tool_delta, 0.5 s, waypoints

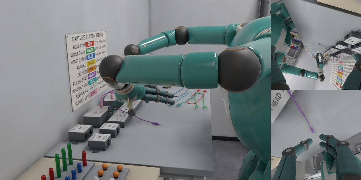R 54 357 1284, 33 92 -21, 77 -13 63, 18, tips 0 -18 146, 12 17 147, -12 17 146. L 10 275 876, 31 67 68, -95 26 18, 126, tips 0 101 126, 12 -102 129, -12 -102 128. Base. Camera 1275, -1 24 97, 100 3 0

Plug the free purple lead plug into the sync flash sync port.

R491482571482454511501t500500500i500500500m500501500 L500500500t500501500i500500500m500500500 B500500500
